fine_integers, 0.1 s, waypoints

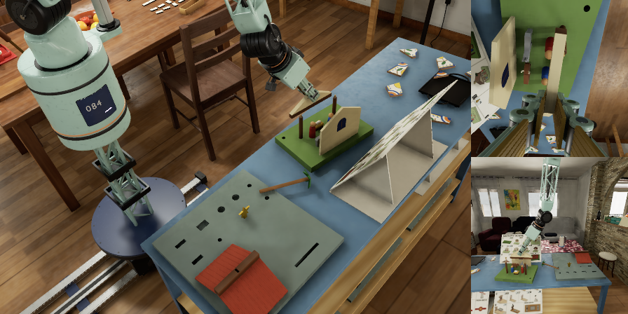R 693 497 218, 8 55 -83, -99 16 1, 13. Camera 1349 -369 1064, -55 43 -72, 70 71 -11
69322,49706,21837,-17105,20201,5389,1280

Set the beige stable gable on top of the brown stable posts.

68961,52049,21406,-17505,19727,5533,0
